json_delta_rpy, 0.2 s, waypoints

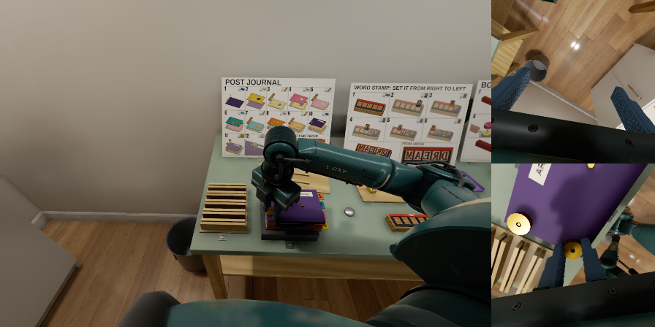R 375 -212 92, 0 0 -100, -95 -32 0, 23. L 321 329 415, 0 0 -100, 0 100 0, 110. Base. Head -22 42. Camera 107 -31 540, 69 -28 -67, -37 -93 0

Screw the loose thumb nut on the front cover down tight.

{"right": {"position": {"x": 2.3, "y": -0.9, "z": 0.0}, "rotation": {"roll": -0.1, "pitch": -0.2, "yaw": 1.8}, "grip": 0.30}, "left": {"position": {"x": 0.1, "y": 0.0, "z": -0.4}}, "base": {"forward": -0.2, "left": 0.0, "turn_left": 0.0}, "head": {"pan": 0.2, "tilt": 0.0}}
